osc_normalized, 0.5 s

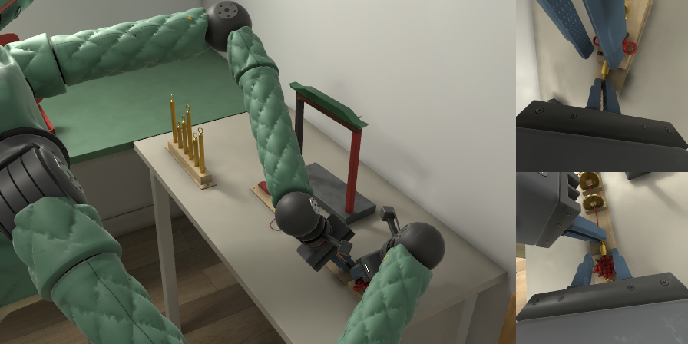R 667 -371 53, -2 64 -77, 100 2 -1, 34. L 663 -317 28, 59 -8 -80, -81 -1 -59, 6. Camera 3 -1129 938, 40 74 -55, 88 -48 0

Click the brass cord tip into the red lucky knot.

[-0.001, -0.011, -0.003, 0.000, 0.000, 0.001, 0.38, 0.003, 0.037, -0.002, 0.016, -0.007, 0.011, 1.00]
